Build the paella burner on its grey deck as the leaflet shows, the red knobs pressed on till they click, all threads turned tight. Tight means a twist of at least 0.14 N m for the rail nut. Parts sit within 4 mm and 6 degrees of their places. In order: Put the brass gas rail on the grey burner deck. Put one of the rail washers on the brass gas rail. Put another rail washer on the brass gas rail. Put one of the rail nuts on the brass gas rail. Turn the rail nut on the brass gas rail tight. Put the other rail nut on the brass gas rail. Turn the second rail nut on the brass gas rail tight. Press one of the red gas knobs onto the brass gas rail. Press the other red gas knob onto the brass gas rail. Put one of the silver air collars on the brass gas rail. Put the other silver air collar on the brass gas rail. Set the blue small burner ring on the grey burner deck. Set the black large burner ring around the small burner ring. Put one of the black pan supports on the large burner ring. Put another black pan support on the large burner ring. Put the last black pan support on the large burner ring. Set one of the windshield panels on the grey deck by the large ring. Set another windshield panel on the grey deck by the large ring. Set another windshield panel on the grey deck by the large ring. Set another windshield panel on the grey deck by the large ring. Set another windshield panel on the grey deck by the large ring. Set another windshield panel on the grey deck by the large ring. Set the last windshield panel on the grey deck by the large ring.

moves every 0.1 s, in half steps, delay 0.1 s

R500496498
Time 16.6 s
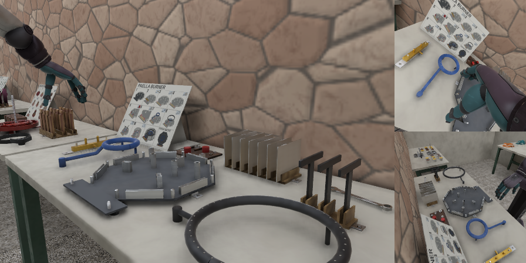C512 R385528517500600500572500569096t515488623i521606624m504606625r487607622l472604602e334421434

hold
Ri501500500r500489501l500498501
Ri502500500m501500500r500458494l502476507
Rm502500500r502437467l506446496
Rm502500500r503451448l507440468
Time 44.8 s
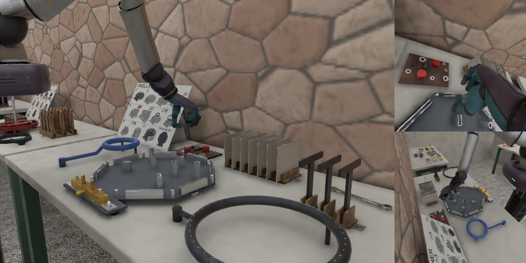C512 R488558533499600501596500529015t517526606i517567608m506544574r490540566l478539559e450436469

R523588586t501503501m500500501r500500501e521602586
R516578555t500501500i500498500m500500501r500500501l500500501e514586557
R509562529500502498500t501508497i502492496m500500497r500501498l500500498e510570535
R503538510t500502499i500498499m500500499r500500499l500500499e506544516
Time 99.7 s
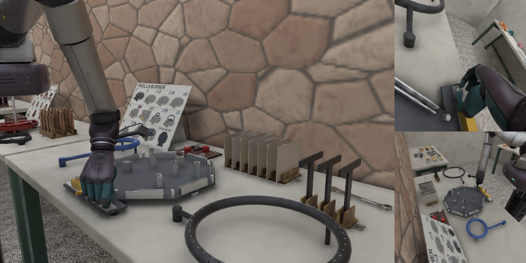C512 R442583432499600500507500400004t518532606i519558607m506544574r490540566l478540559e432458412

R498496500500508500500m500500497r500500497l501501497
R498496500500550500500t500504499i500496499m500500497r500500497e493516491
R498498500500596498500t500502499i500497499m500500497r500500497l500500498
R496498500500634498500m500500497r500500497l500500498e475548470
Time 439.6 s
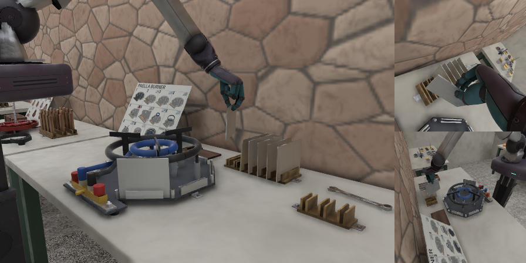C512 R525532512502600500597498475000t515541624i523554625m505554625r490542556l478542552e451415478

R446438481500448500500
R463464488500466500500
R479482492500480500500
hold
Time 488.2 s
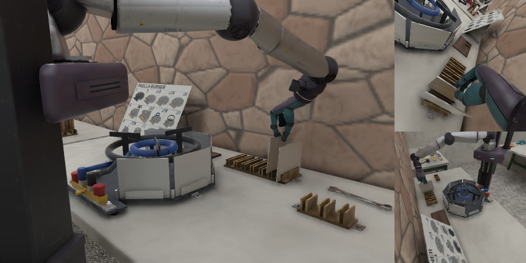C512 R564555492500600500431500573000t515539624i524552626m506553625r490540560l479539554e519474425

R470370505
R435376513502500502500r500501498l500501499
R396392523e490376447
R364416530e485384449
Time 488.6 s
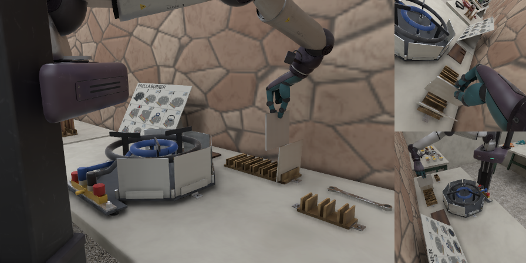C512 R558536494500600501431500573000t515539624i524552626m506553625r491540557l479540552e520458420

R345434536502500502500r499501499l500501499
R335446539
R331450540502500504500
R331452540r500502499l500501500
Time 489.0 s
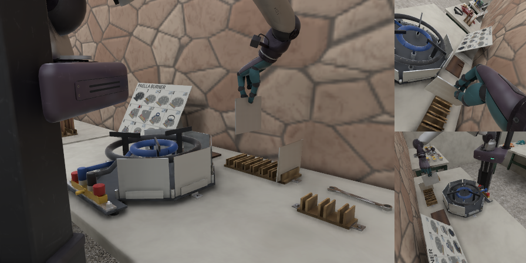C512 R535526500500600501431499573000t515539624i524552626m506553625r490541556l478541551e517440413

R331454540
R331454540502500502500
R331454538502500502500
R331454538
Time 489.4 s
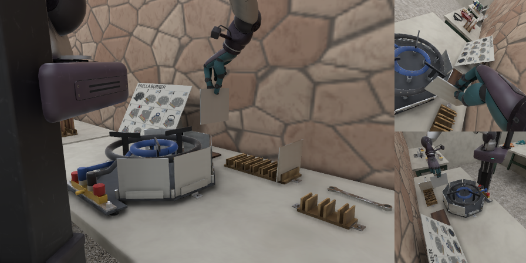C512 R509519507499600502431498573000t515539624i524552626m506553625r490543556l478542551e511428413

R331454538502500504500
R331454540
R333454539504500504500
R335458539t503517494i497490496
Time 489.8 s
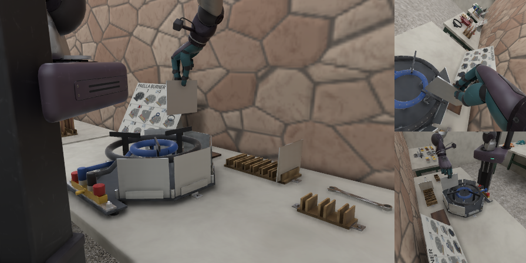C512 R483513513497600503431496573000t515539624i524552626m506553625r490543556l478542551e503418418

R335464539
R337480539502500502500
R341500537
R353528533502500502500
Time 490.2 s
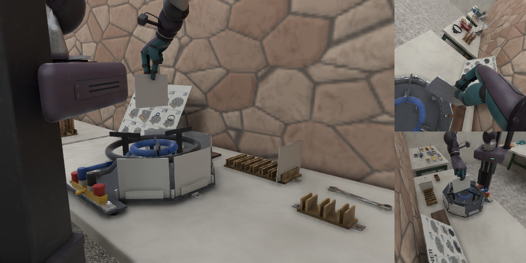C512 R457508520497600504431495572000t515539624i524552626m506553625r490543556l478542551e494411426

R368556530
R394582523502500502500
R417602519
R443616512502500502500
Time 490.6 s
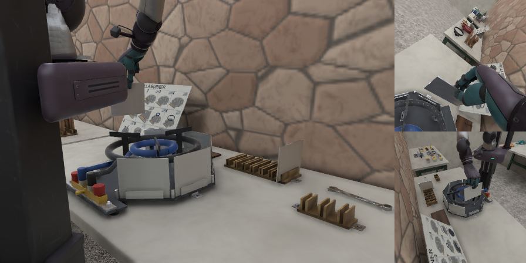C512 R437518525496600505431494573000t515539624i524552626m506553625r490543556l478542551e487412439

R462622506
R478624502
R488620499
R494602497
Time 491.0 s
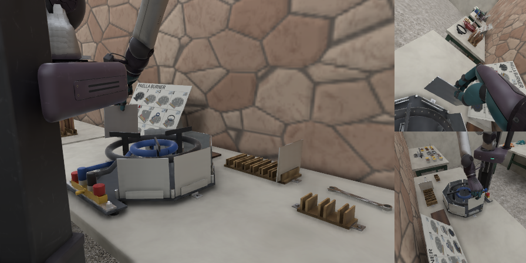C512 R431537527495600505431493572000t515539624i524552626m506553625r490543556l478542551e488424451

R498578496
R500548496
Rt504517493m499493497
hold
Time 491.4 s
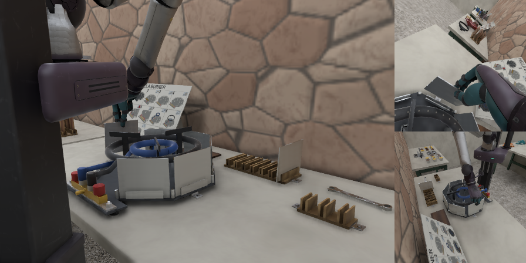C512 R430550527495600505431493572000t515539624i524552626m506553625r490543556l478542551e491436457

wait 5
R502496498
hold
hold
R504498496502500498500
R505502491
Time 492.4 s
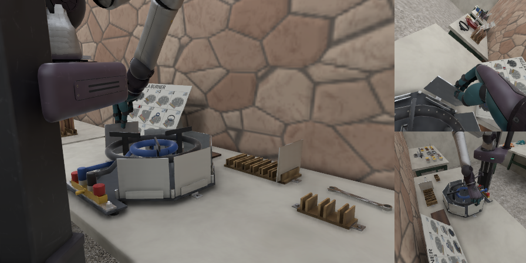C512 R431551527495600506431493572000t516540624i524552626m506553625r490543556l478542551e491437457

R507504487504502496500
R509506485505504493500
R509504487505504493500
R505504489
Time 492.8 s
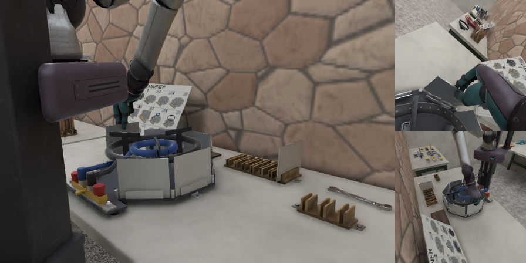C512 R432552526497600507432493573000t516540624i524552626m506553625r490543556l478542551e491437457

R503502494
R502504496502500498500
R502506496
R500510496
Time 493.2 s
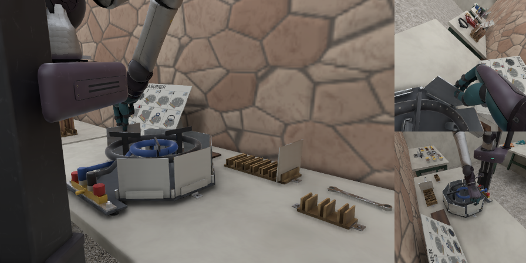C512 R432553525499600509433493574000t516540624i524552626m506553625r490543556l478542551e491436457

R500514498
R500518498i497489495
R500518498
R502518498
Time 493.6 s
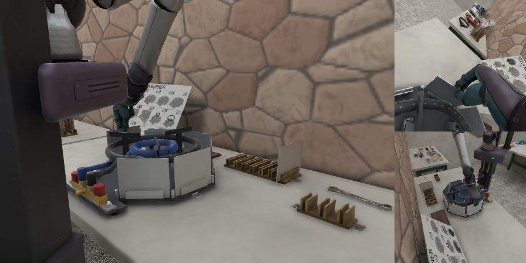C512 R432555525500600509432493573000t516540624i524552626m506553625r490543556l478542551e491438458

R502516498
R500514498
R500508498
hold
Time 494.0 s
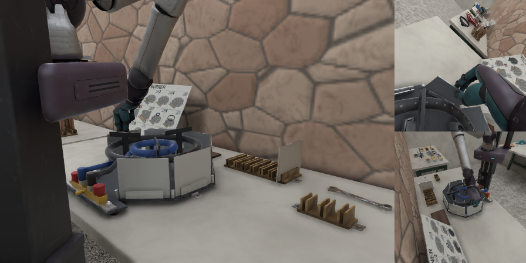C512 R433558525500600509432493573000t516539624i525552626m506553625r490543556l478542551e492441459

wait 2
R500498498t502513496i497492497m500495498
Rt501504499i499497499m500498499
Rt500499500i500501500m500501500
Rt500497500i500503500m500503500
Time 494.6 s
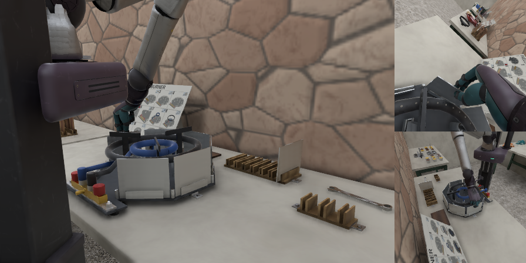C512 R432559525500600509432493573000t516539624i524552626m506553626r490543556l478542551e492442459

Rt500495500i501507501m500505500
Rt500492500i500510500m500508500r500498504l501498502
Rt500496500i499506499m500506500r500499504l500499503
Rr500498507l501498506
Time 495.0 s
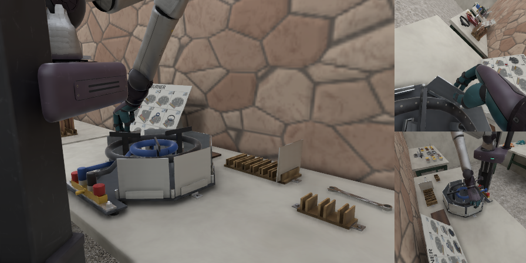C512 R432559525500600509432493573014t515532624i525561626m506560625r490542558l478541552e492442459

R500494498r500500504
R500478498r500500503l500500503
R502458498r500500502l500500502
R508444495500506500500r500500502
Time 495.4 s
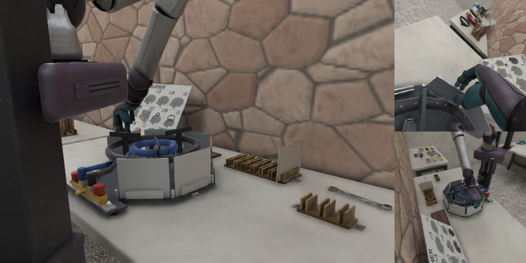C512 R432558525500600509432493573015t515532624i524562625m506562625r490541563l478540558e492441459

R521438492500514500500
R550446483498532500500r500499501l500500501
R582454475498552500500r500499501
R611460468498574500500
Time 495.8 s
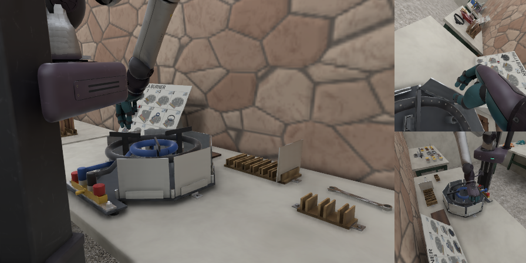C512 R437550523501600509440493580015t515532624i524562625m506562625r490541565l478539559e491433456

R633460462498588500500e483422450
R645458459498596500500e473422453
R650458456498598500500
R652460456498600500500
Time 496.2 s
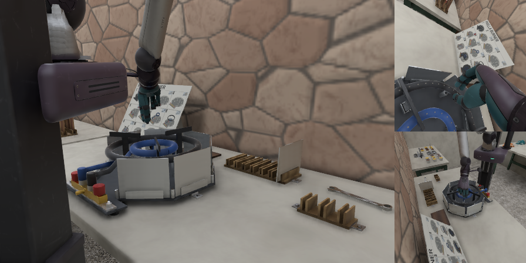C512 R457544518503600506482494598015t515532624i524562625m506562625r490540566l478539559e489421448

R652462456498600500500
R652466456498600500500
R652470456498600502500e444458500
R653476458498600502500e447470510
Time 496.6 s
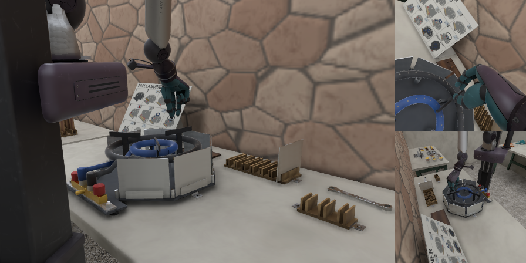C512 R481539511505600503535496593015t515532624i524562625m506562625r490540566l478539559e482410443

R653480458500602502500e454484519
R651486458500600500500e463498528
R653492458500600500500e479512530
R653500458500600500500e503526530
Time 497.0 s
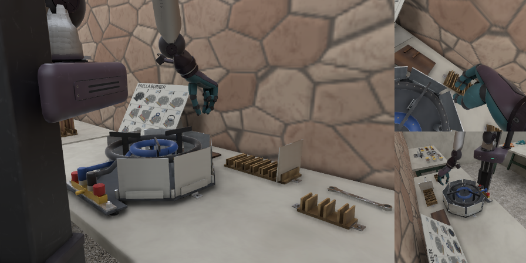C512 R505536505504600500579497561015t515532624i524562625m506562625r490540566l478539559e475407444

R651506458500600502500
R650514456500600502500
R650518454500600504500
R648522455500600504500
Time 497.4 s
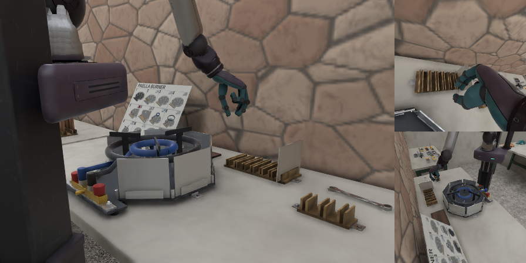C512 R529537498503600499599497511015t515532624i524562625m506562625r490540566l478539559e477412448

R648524455502600502500
R646526457502598502500
R640526457502594502500
R621528461502582502500
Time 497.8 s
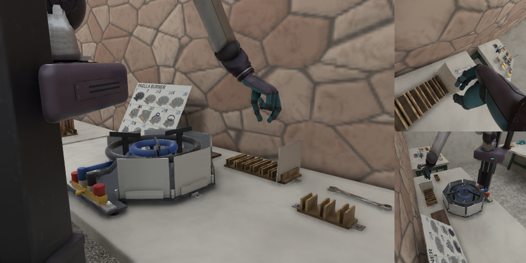C512 R553541492501600499591499458015t515532624i524562625m506562625r490540566l478539559e490424450

R595532468502566500500
R560538480502544500500
R533542489
R512532495
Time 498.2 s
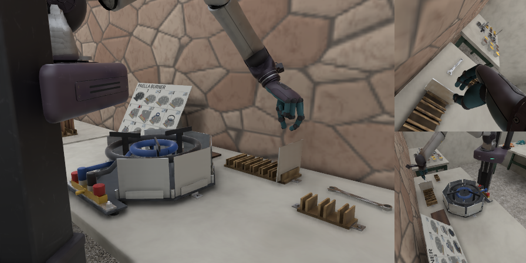C512 R568547487499600500571500429015t515532624i524562625m506562625r490540566l478539559e499441451

hold
hold
hold
hold
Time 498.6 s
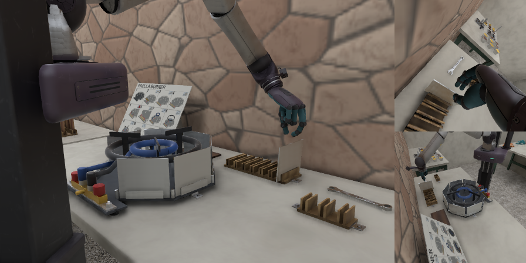C512 R569551487500600500569500428015t515532624i524562625m506562625r490540566l478539559e501446451

hold
hold
hold
R496496498
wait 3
R500508496
R503522494500502500500
R503538492
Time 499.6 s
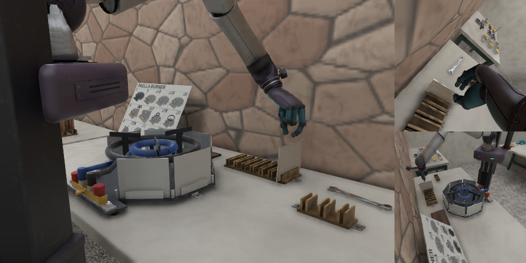C512 R569551487500600500569500428015t515532624i524562625m506562625r490540566l478539559e501446452

R503546492
R501546494
R500536496
R498522498
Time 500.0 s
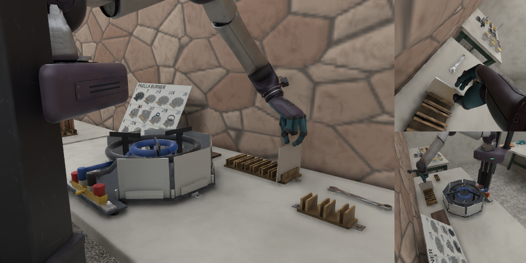C512 R570559486499600500569500427015t515532624i524562625m506562625r490540566l478539559e502451452

hold
hold
R498498498
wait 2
Rt500505500i500496500m500495500
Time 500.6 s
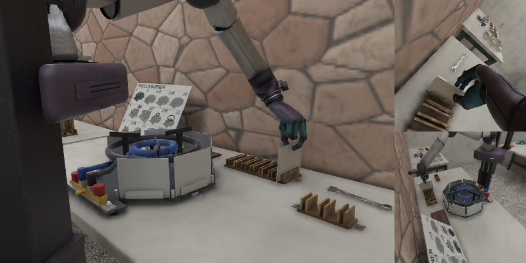C512 R570561486500600500569500427015t515532624i524562625m506562625r490540566l478539559e502454453

hold
Rt500505500i500496500m500494500
Rt499505500i500496500m500494500
Rt499504500i500496500m500494500
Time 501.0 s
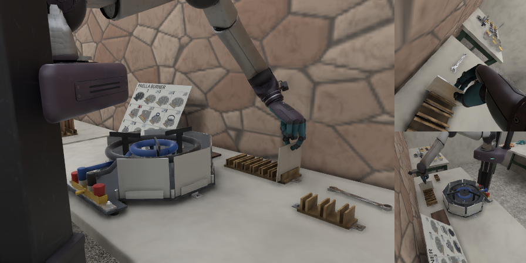C512 R570561486500600500569500427005t516537625i524558625m506556626r490540566l478539559e502454453

Rt500505500i500495500
R498486498t500500499i500495500m500500499
R498470498t500506498i499499499m500496498
R496450498t501513496i499497498m499493497r500500498l501500498e492466501
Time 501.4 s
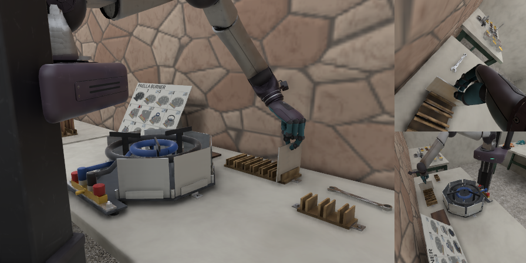C512 R570561486500600500569500427001t515538625i524553626m506554626r490540566l478539559e502453452

R492434499t502519493i498495497m499491496r500500497
R472426499500496498500t502519493i498493497m499490495r500500497l501500497
R438426502498492498500r500500497
R404424504498486498500i499492497r500500497l501500498
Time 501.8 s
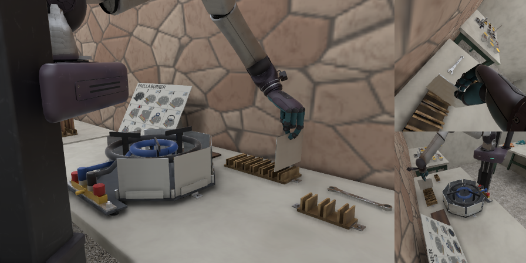C512 R568552486500600500569500428000t515540624i523554625m506553626r490540563l479539557e501446452

R374420505498482500500r500500497l500500498
R356416505498478500500r500500497l500500498
R348414506498478500500e412382489
R344414504498478498500r500501498l500501498
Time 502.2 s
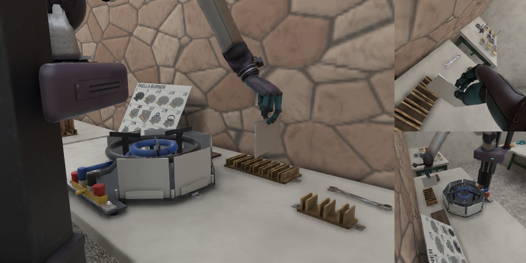C512 R549540487501600499576499435000t515540624i524554625m506553626r490540559l479539554e492428451

R344414504498478498500
R342416504498476498500
R342420504498476500500r499501499l500501499
R340424504498476500500
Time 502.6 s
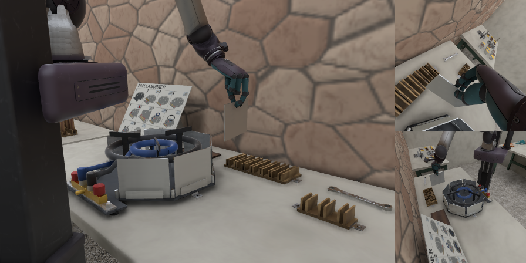C512 R525527488503600498584497445000t515540624i524554625m506553626r490541558l479540552e477411448

R338428505498476500500
R336432505498476498500r500501499l500501499
R336436505498476498500
R334442505500476498500
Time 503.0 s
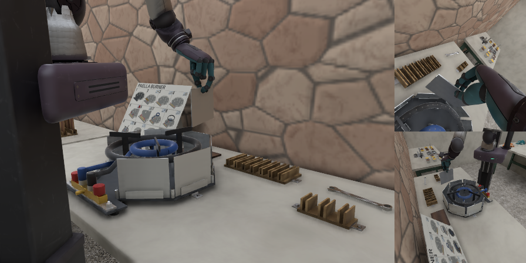C512 R499516489504600498590496457000t515540624i524554625m506553626r490542556l478542551e464400442

R334446505500476498500
R332452505500476500500
R330458505498474500500
R330466505498474500500
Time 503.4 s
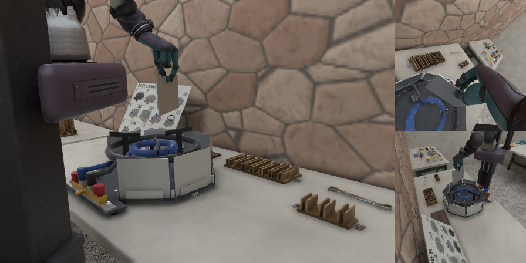C512 R473508491505600499595495469000t515540624i524554625m506553626r490542556l478542551e453394437

R330474505498474498500
R332490505498476498500
R338510505500476498500
R352536503500478498500
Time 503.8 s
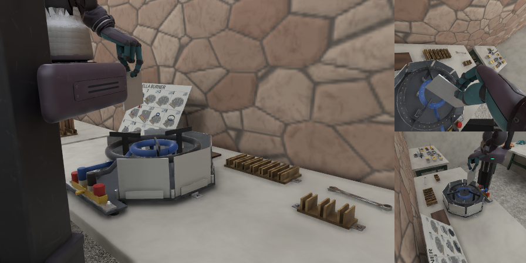C512 R446505492507600498598493482000t515540624i524554625m506553626r490542556l478542551e445393438

R367562502500480500500
R392588501500482500500
R416606501500486500500
R440618500
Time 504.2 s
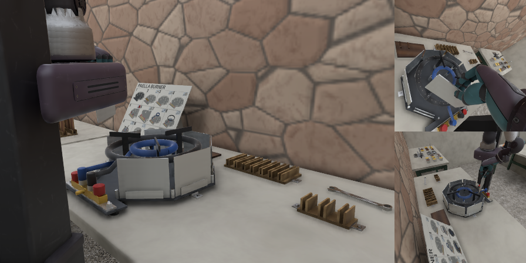C512 R425515493508600499599492493000t515540624i524554625m506553626r490542556l478542551e438399449

R460622498500494500500
R476624496e455582575
R488622497e459582569
R496610496
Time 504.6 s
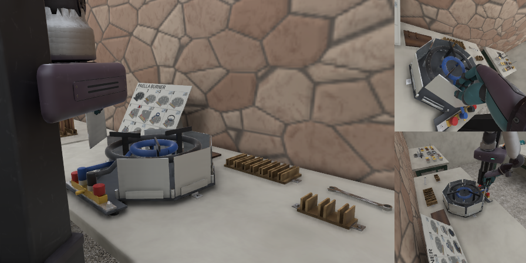C512 R419535494508600499600492497000t515540624i524554625m506553626r490542556l478542551e430412463

R500590496
R502562496
R502534496
hold
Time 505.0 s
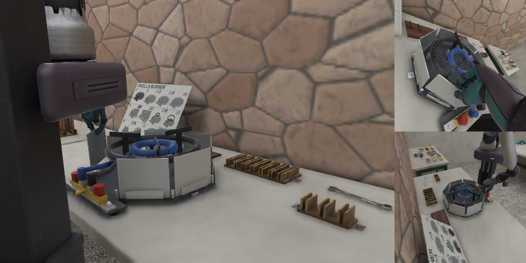C512 R418549493508600499600492497000t515540624i524554625m506553626r490542556l478542551e425423472

hold
hold
hold
hold
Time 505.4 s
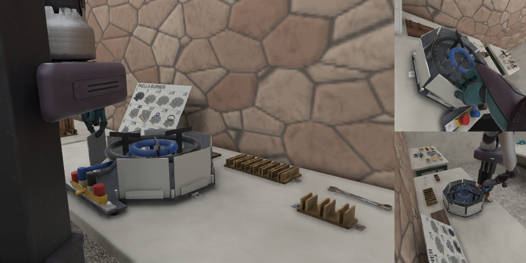C512 R418550493508600499600492497000t515540624i524554625m506553626r490542556l478542551e425424472

hold
R504496498
R506496497
hold
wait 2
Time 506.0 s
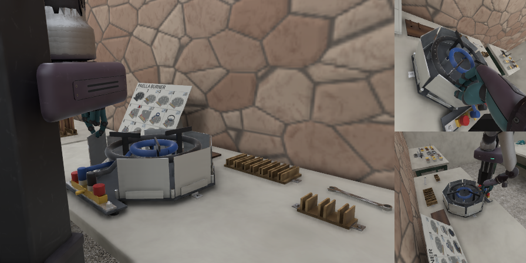C512 R418550493508600499600492497000t515540624i524554625m506553626r490542556l478542551e425424472

R502498498500498502500
R502500498498496502500
R502500496496494502500
R502502496496494500500
R504502498496494500500
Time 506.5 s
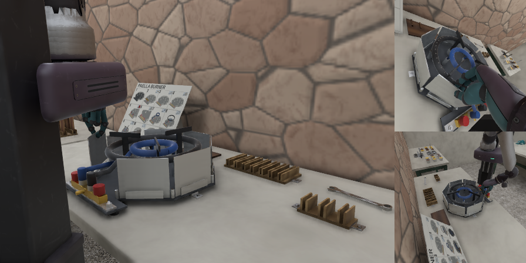C512 R419551493507600498600493499000t515540624i524554625m506553626r490542556l478542551e426424472

R504504498496494500500
R504508498
R502516498498496502500t501517493r500501500
R502518498
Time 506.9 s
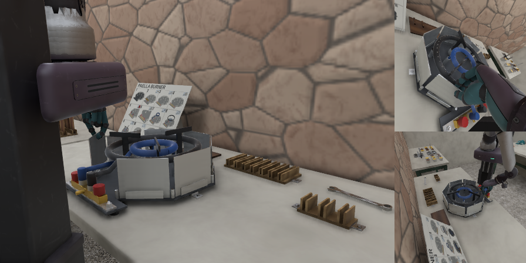C512 R419552493507600496600493502000t515540624i524554625m506553626r490542556l478542551e426425473

R502518498
R502512498
hold
hold
